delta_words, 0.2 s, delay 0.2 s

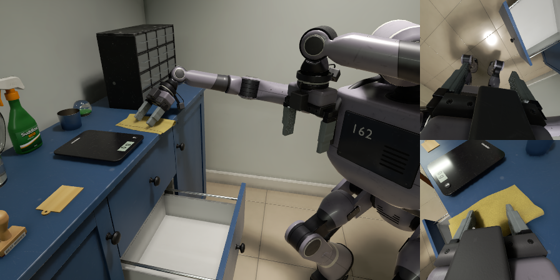R -243 390 955, -57 62 -54, -70 -1 72, 70. L 213 292 588, 0 100 0, -51 0 86, 94. Camera 1210, -1 45 89, 100 2 0

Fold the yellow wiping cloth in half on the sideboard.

R right 6 down 5 tipaway 1 ccw 8 L right 0
